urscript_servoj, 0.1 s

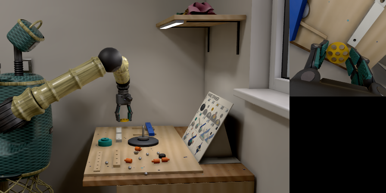R joints 120 -9 74 91 -60 -71 -18, 545 355 78, 1 0 -100, -95 -32 -1, 59. Torso joints 456. Camera 697 -1839 519, -1 99 -14, 100 1 -1
servoj([2.0913, -0.1565, 1.2900, 1.5910, -1.0432, -1.2391, -0.3169])
rq_move(121)
set_torso([0.456])

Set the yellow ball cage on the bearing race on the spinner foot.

servoj([2.1120, -0.0745, 1.2874, 1.6367, -1.0247, -1.2583, -0.2880])
rq_move(132)
